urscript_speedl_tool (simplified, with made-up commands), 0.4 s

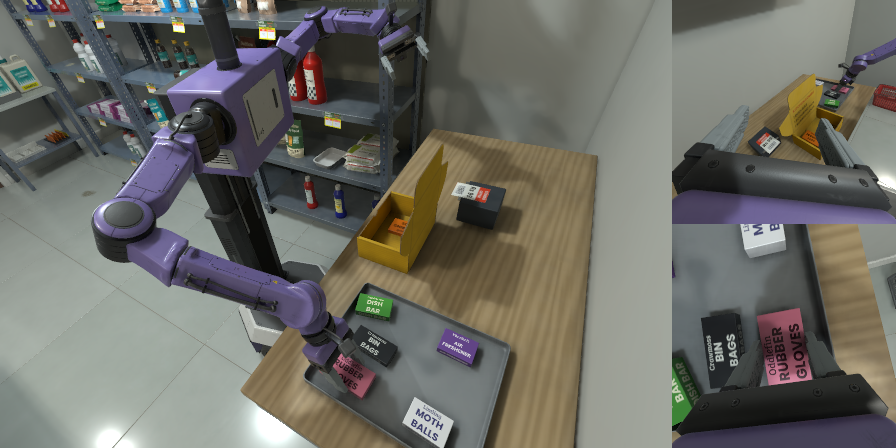R -44 715 306, 35 90 -25, -57 0 -82, 57. L 173 325 986, 23 29 -93, -93 35 -12, 94. Base. Camera 739, -7 68 73, 99 10 0

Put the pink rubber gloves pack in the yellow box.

right: speedl(in_tool([0.007, 0.001, -0.026, 0.00, 0.00, 0.00]), a=5)
right: rq_move(107)
left: speedl(in_tool([0.000, 0.000, 0.000, 0.00, 0.00, 0.00]), a=5)
left: rq_move(0)
set_base([0.000, 0.000, 0.000])
